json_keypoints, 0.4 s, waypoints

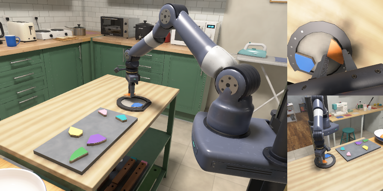R 499 -380 847, 0 0 -100, 45 -89 0, 37. Base. Camera 280 688 1306, 12 -91 -40, -99 -16 6
{"arm": {"points": [499.3, -379.9, 966.8, 486.5, -354.0, 846.8, 512.1, -405.4, 846.7]}, "base": [0.0, 0.0, 0.000]}

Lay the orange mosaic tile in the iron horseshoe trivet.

{"arm": {"points": [499.6, -379.1, 963.5, 488.7, -357.6, 843.6, 510.3, -400.0, 843.5]}, "base": [0.0, 0.1, 0.000]}
